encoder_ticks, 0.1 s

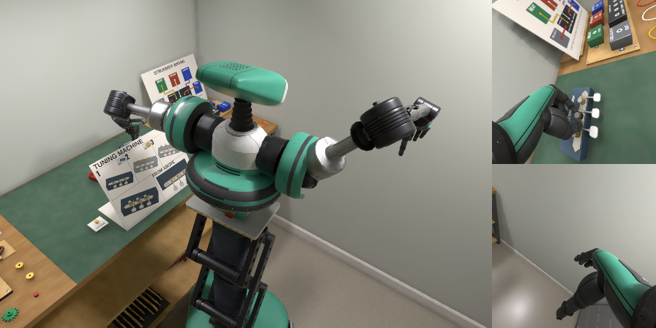R joints 16 147 -28 112 -28 35 164, 391 -450 418, 0 0 -100, 100 0 0, 96, tips 15 -12 123, 21 106 124, 4 106 125, -13 107 122, -28 104 102. L joints 81 99 -127 62 152 -19 -49, 242 762 58, -2 0 -100, -88 -47 1, 7, tips 15 -31 124, 16 -64 126, 6 -43 74, -10 -40 66, -22 -39 59. Torso joints 401. Base. Camera -763 -430 1092, 69 37 -62, 50 -86 5
2226,3716,1725,3324,1724,2446,3911,96,15,-12,123,21,106,124,4,106,125,-13,107,122,-28,104,102,2974,3177,599,2756,3777,1827,1491,7,15,-31,124,16,-64,126,6,-43,74,-10,-40,66,-22,-39,59,401,0,0,2048

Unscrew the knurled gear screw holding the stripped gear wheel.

2227,3715,1725,3325,1722,2446,3913,96,15,-12,123,21,106,124,4,106,125,-13,107,122,-28,104,102,3109,3179,490,2719,3820,1772,1378,8,16,-31,124,15,-64,126,6,-43,74,-10,-41,65,-21,-39,59,401,0,0,2048
